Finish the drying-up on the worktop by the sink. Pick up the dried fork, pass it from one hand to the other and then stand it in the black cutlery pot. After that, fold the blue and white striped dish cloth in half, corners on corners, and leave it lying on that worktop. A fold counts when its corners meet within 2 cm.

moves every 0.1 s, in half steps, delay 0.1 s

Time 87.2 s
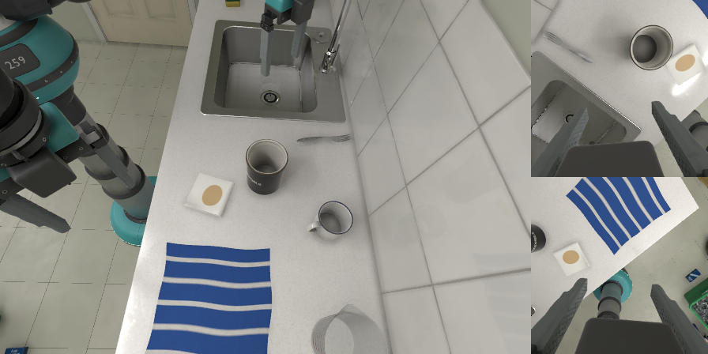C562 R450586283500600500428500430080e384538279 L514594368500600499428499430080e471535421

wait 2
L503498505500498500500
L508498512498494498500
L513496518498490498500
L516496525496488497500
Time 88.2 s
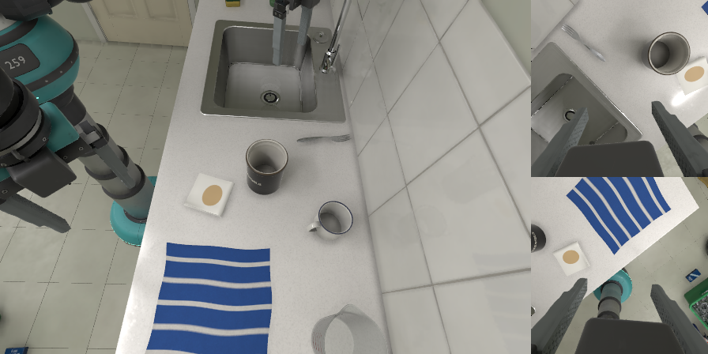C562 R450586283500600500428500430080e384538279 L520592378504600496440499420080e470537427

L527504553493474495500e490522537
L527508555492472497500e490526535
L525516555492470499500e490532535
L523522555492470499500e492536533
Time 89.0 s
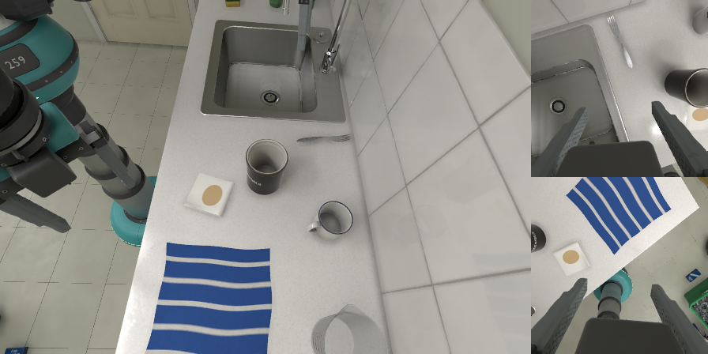C562 R450586283500600500428500430080e384538279 L530600399510598485477488403080e466551442

L514552511491474505500e505558507
L514554498491476507500e511558498
L513556484491478507500e512554488
Re500502500 L514554468491482505500e516554480
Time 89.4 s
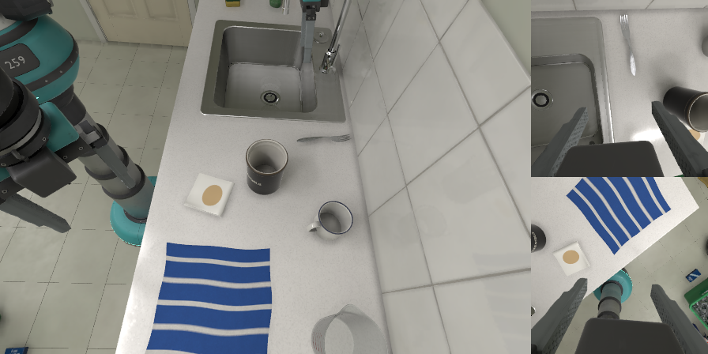C562 R450586283500600500428500430080e384538279 L534612401510597478501478402080e467563443

L514548454493484505500e523550472
L516540440495488503500e525542462
L516532428496490501500e526536456
L516520420496492499500e527530450
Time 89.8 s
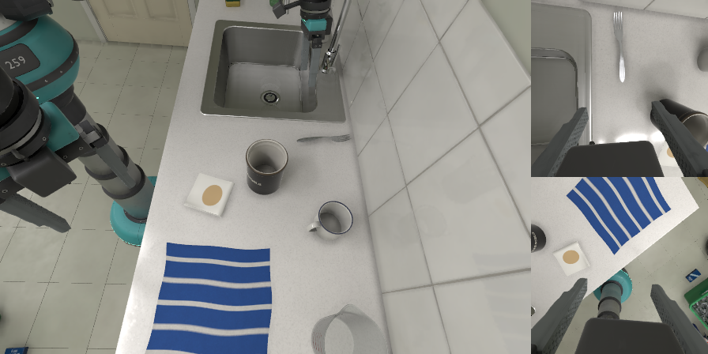C562 R450586283500600500428500430080e384538279 L537622390509596475512474404080e471575437

L517508416e528516444
L517500416501498496500e526506444
L515496425505498497500e524496443
L509498445506502499500e521490449
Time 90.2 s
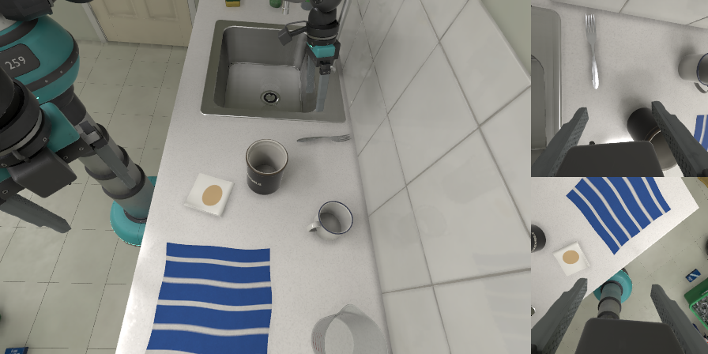C562 R450586283500600500428500430080e384538279 L540624371511596475515473405080e478579425

L507500469510506502500e515482458
L508502491511506504500e512478466
L508500503511504504500e509480473
L508496510512504502500e508478477
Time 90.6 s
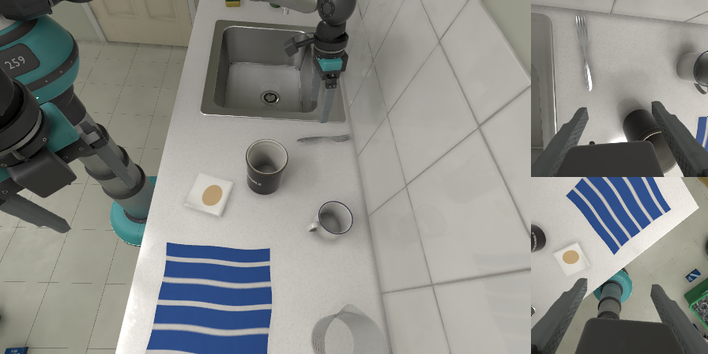C562 R450586283500600500428500430080e384538279 L542624366509598481512480403080e481575415

L510490514512502502500e505472481
L511486516510502502500e505472483
L513484518510500500500e505476485
Re500500500 L515482519511500498500e503478484
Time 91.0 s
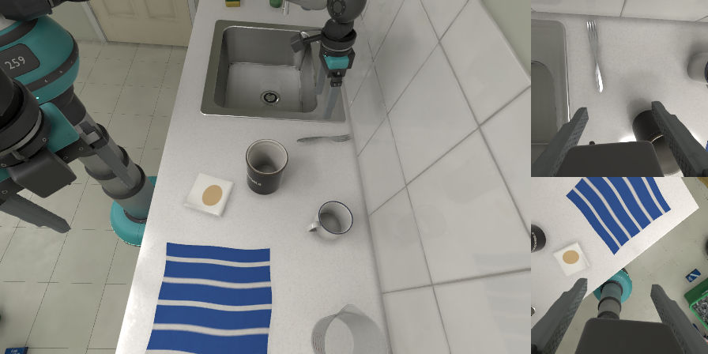C562 R450586283500600500428500430080e384538279 L545622369507599490510490401080e483570410

L515480519511500498500e501478484
L513480518509498497500e500478490
L511480516507498497500e499480494
L509482516504498499500e499486494
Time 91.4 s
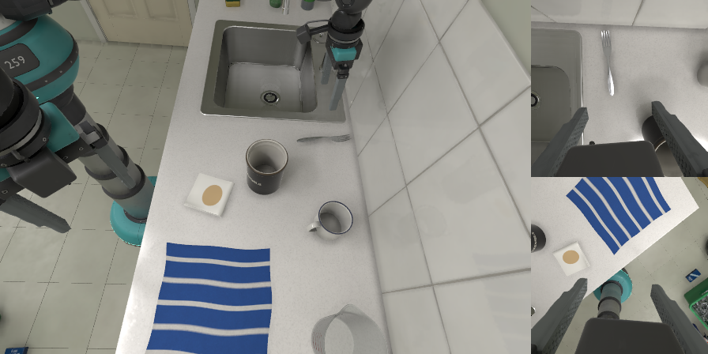C562 R450586283500600500428500430080e384538279 L547618373509600497511496401080e483565407

L508484514504498499500e501488492
L508486512504500499500e497488495
L505490509504500499500
L503494505
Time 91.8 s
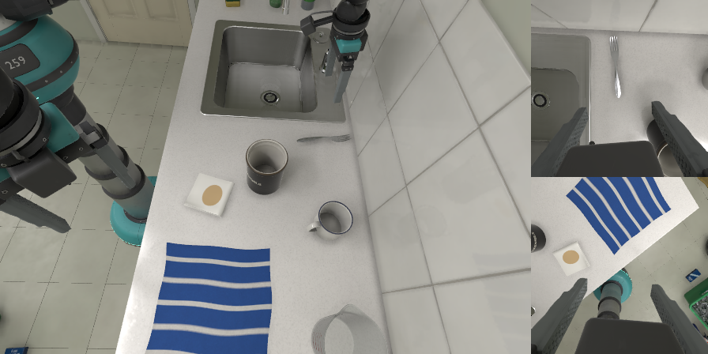C562 R450586283500600500428500430080e384538279 L549614376510599501512499401080e483562405

hold
hold
hold
R500506500 L500504500
R500516500e500514500 L500516500e499514504
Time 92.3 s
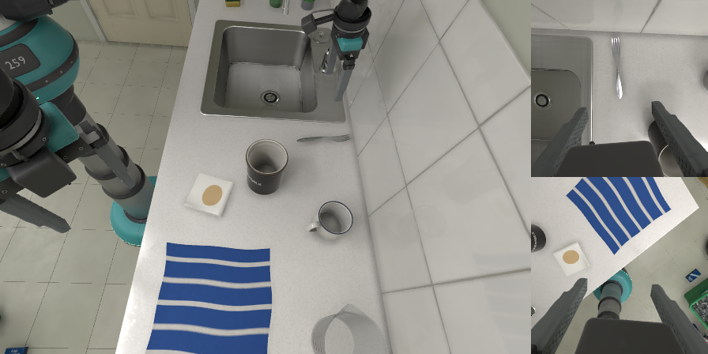C562 R450586283500600500428500430080e384538279 L550613376510599501512500401080e483561405

R500530500e500530502 L500530500e499530504
R500540500e500540500 L500542500e500542502
R500548500e498544498 L500548500e500544502
R500548500e498544498 L500548500e500544502
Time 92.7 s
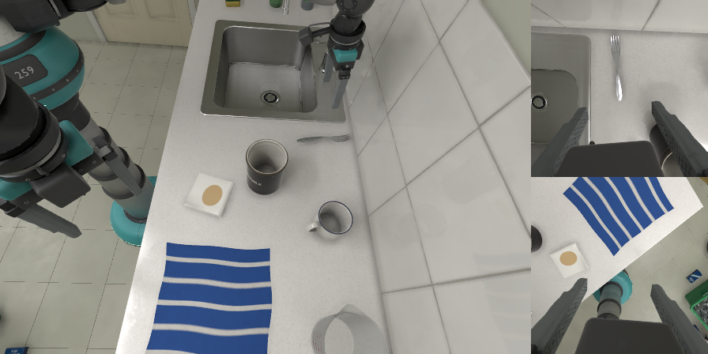C562 R450594283500600500428500430080e384544279 L550621376510599501512500401080e483567405

R500544500e500542500 L500542500e500542502
R500538500e500540500 L500540500e500540502
R500538500e500538500 L500538500e500538502
R500536500e500536500 L500536500e500536500
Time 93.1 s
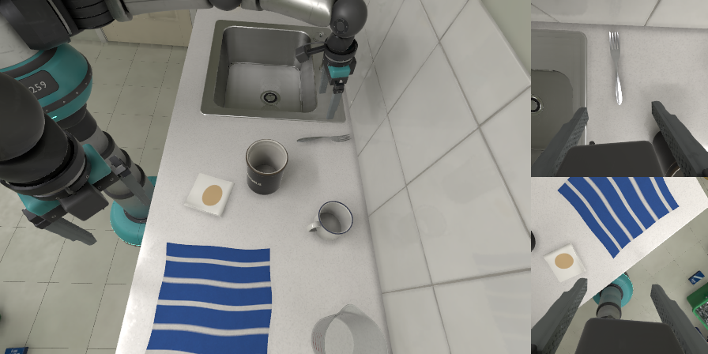C562 R450604283500600500428500430080e384553278 L550631376510599501512500401080e483577405

R500536500e500536500 L500536500e500536500
R500538500e500538500 L500538500e500538500
R500538500e500538500 L500538500e500538500
R500536500e500538500 L500536500e500538500
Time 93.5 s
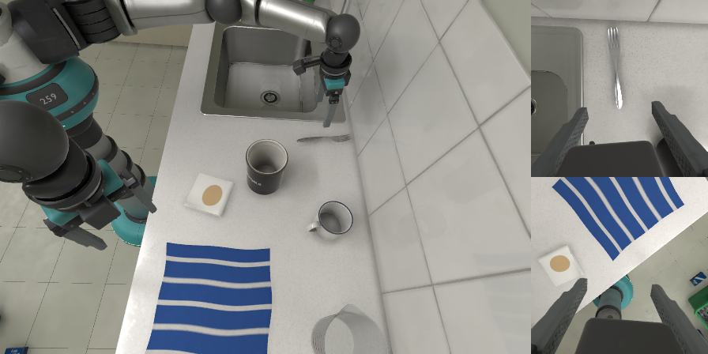C562 R450612283500600500428500430080e384562278 L550639376510599501512500401080e483585405

R500534500e500536502 L500534500e500536500
R500538498e500538502 L500538500e500538500
R500534500e502538502 L500534498e500538500
R500524500e502530502 L500524500e500530498
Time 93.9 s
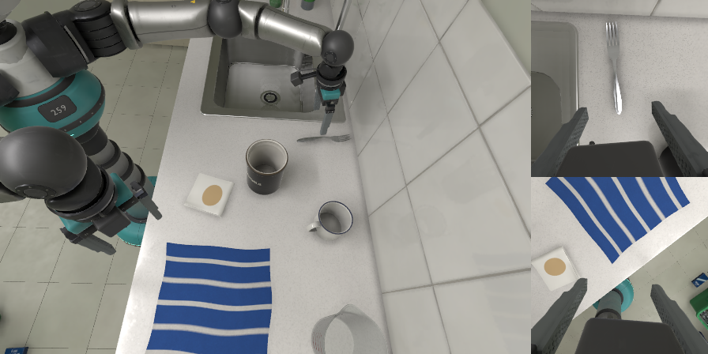C562 R450620282500600500428500430080e384570278 L550648376510599501512500401080e483593405

R500510500e502514502
L500502500
hold
hold
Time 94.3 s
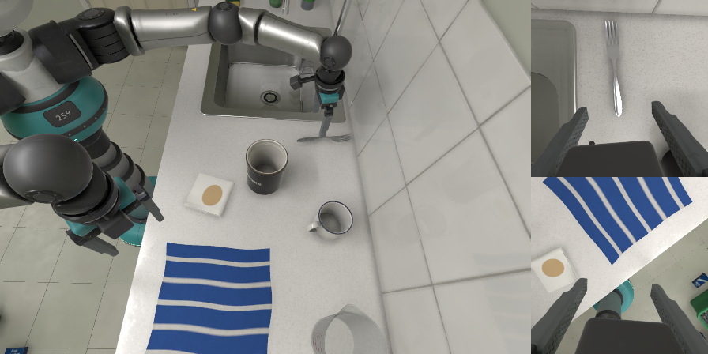C562 R450622283500600500428500430080e384574279 L550649376510599501512500401080e483597405

hold
L500500500
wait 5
L504508501500500498495
L510516504501500496481
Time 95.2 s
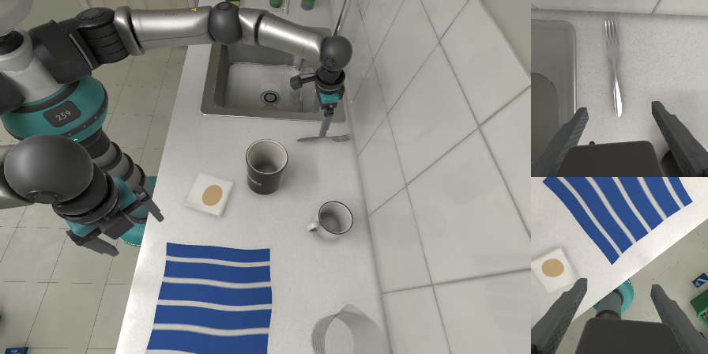C562 R450622283500600500428500430080e384574279 L550650376510599501512500401080e483597405

L515526505501500492500
L521536506500502488479
L525540506500502488500
L525540508502500488483
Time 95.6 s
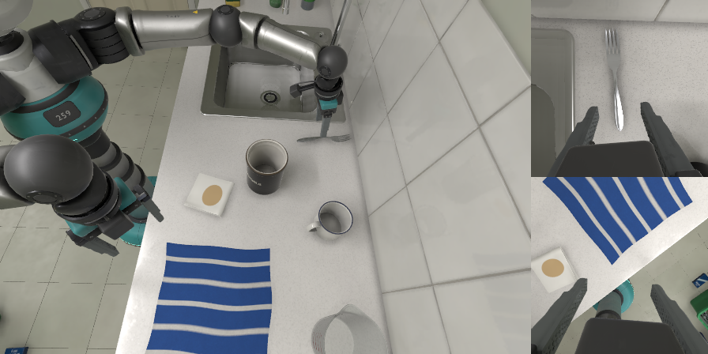C562 R450622283500600500428500430080e384574279 L554656377517599502512500401048e483600407

L521542506502500488500
L519542505502502490493
L517542505501502494500
L514542502501500496500
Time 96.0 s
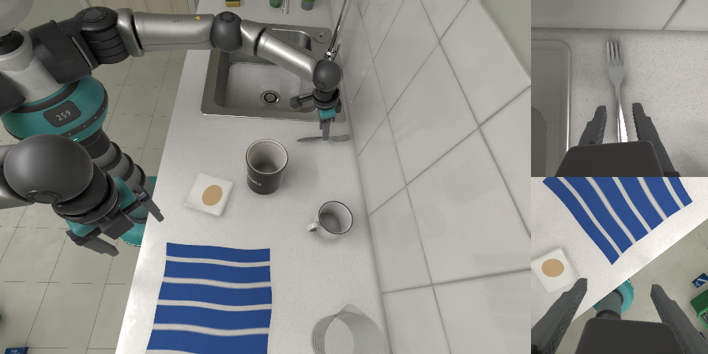C562 R450622283500600500428500430080e384574279 L558665379524597503511500401032e483604407

L508532499
L504520501
L502510500
hold
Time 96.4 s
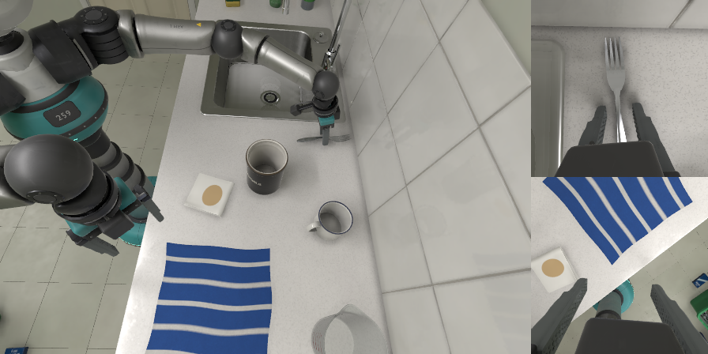C562 R450622283500600500428500430080e384574279 L560672379525597503511500401032e484607405

hold
hold
L502506500500500500495
L504512501500500500468
L502510500
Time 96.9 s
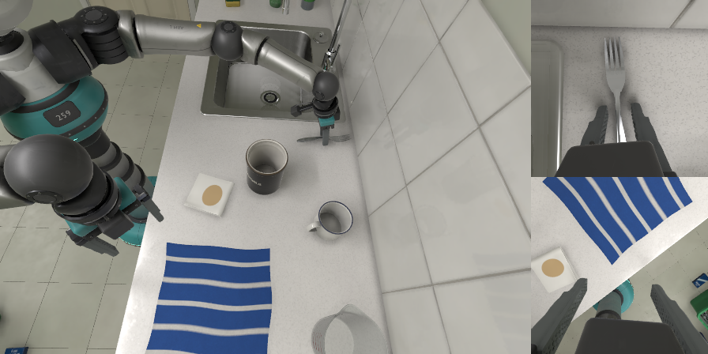C562 R450622283500600500428500430080e384574279 L560672379526597503511500401029e484608404

hold
hold
hold
hold
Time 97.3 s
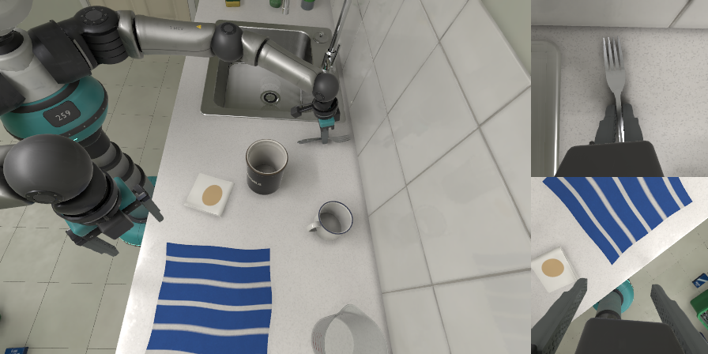C562 R450622282500600500428500430080e384574279 L561673378526597503511500401008e484608404

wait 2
R505498505501500496500 L499486504
R510494512500500490495 L496466499
R517488519499502482500 L486444489495494503500
R524486526500502476495 L473434479492490509500
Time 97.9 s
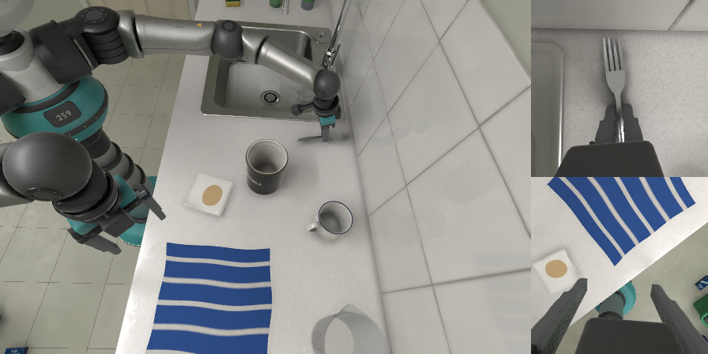C562 R451622284504600500428503430077e383574278 L560670378526597503511500401008e484607405

R529484529498502473500 L461438469489484514500e502470498
R531482530499502471496 L450450461486478520500e501472496
R529482531499502469500 L445458456486476522500e496478497
R529480533499502469496 L441460453486474522500
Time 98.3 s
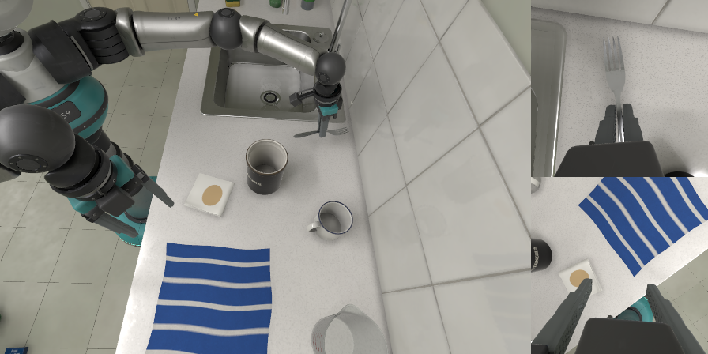C562 R456619289521598499429514431068e379572276 L554658373518598499521495402008e483601406

R531480532499502471500 L441460451484474522500
R531480532501502472496 L443458452484476522500
R529480531501502470500 L441460453484476522500
R529480531499502469497 L441460451484476522500
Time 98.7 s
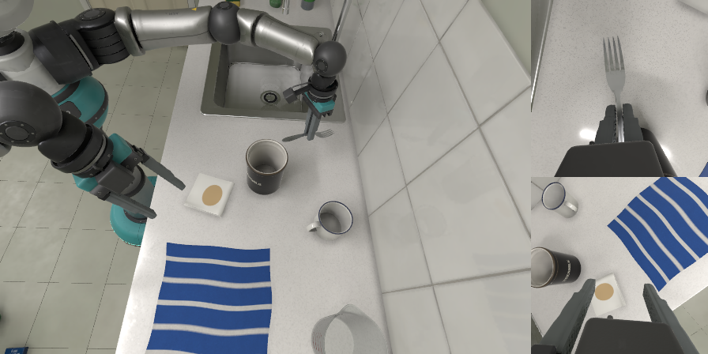C562 R464614297545590498433532433060e375572275 L539647362500599488543489410008e483598406

R529478531499502469500 L443458452484476522500
R529478533499502469496 L443458452484474524500
R529478531499502469500 L443458452484474524500
R529480531499502471496e499490504 L443458452484476522500e498490514
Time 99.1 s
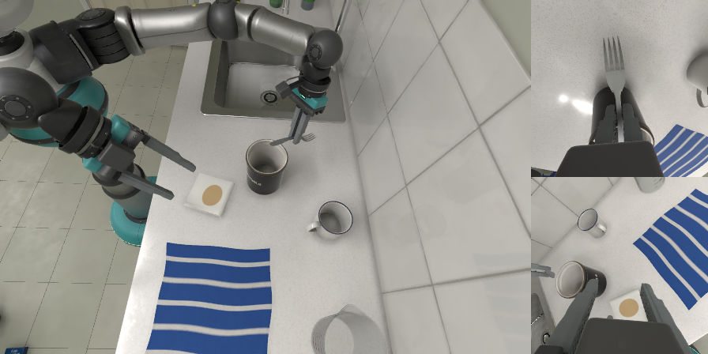C562 R470609305564577497441546433053e373571275 L526638351487596475561488422008e483596408

R527480531499502471500 L443458452484476522500
R527478533499502469496 L445456452484474522500
R527476531501502470500 L446456450484474522500
R527476531501502470497 L446456450484476522500
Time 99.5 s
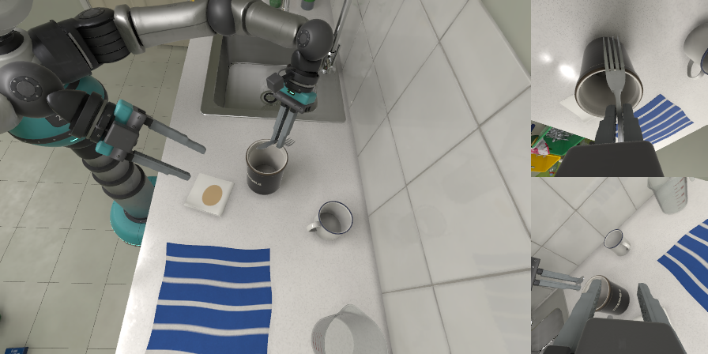C562 R475605311578563495451556434045e374570276 L515630342479590463574490434008e482595411

R525478531499502471500 L445456452484476522500
R524480528498502473500 L449458455484476520500
R517482521499502480500 L461468465489482516500
R510488514500502486500 L475480478492488511500
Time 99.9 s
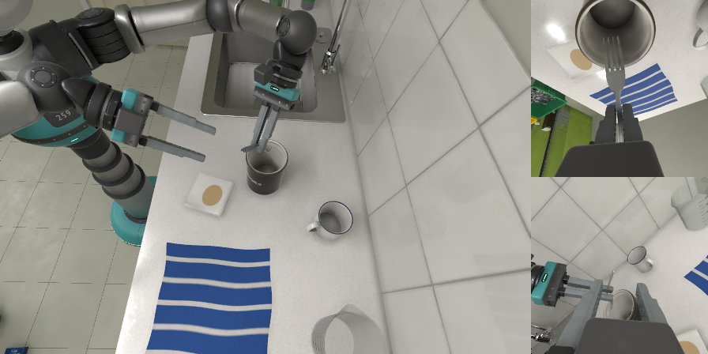C562 R482599319591542494465567434042e378572277 L501619330473580446588497452008e481595414

R505494505 L488490488495494505500
hold
hold
hold
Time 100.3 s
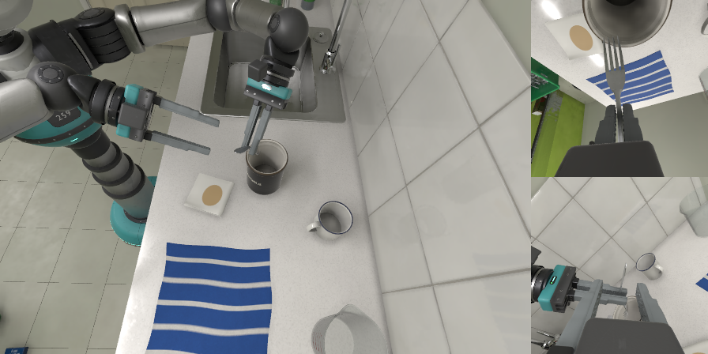C562 R483598320593536493468569435042e380573277 L498616327472577442590500457008e481595415

hold
R511506498500500500495
R523512498500500500489
R537520496
R550524494500500500497
